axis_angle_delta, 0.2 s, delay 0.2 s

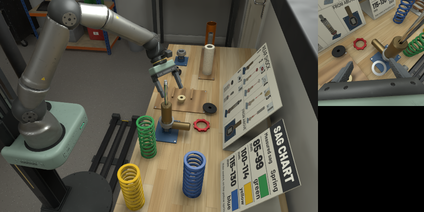R 538 250 150, 46 -44 -77, -60 -80 9, 94. Camera 667 -542 800, -17 72 -68, 98 19 -4

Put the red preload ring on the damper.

position: 8.2 -1.5 -6.9; rotation: -0.06 -0.37 -0.93 14.6; gripper: 9.0
